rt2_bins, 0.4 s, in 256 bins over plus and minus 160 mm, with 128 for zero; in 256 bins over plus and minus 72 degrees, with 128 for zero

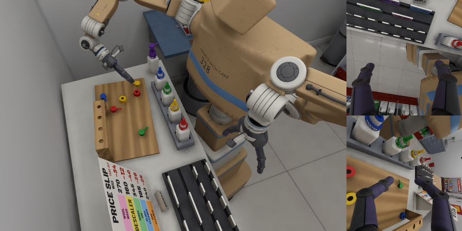R 328 -292 1044, -34 76 -55, 16 62 77, 44, tips 0 -31 146, 0 30 147. L 249 289 1206, 0 0 -100, 0 -100 0, 126, tips 0 75 146, 0 -74 147. Base. Camera 608 443 1876, -32 -46 -83, -82 57 0

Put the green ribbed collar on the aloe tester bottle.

0 170 115 107 104 88 162 166 128 128 128 128 128 128 128 128 128 128 128 128 0 128 128 128 128 128 128 128 128 128
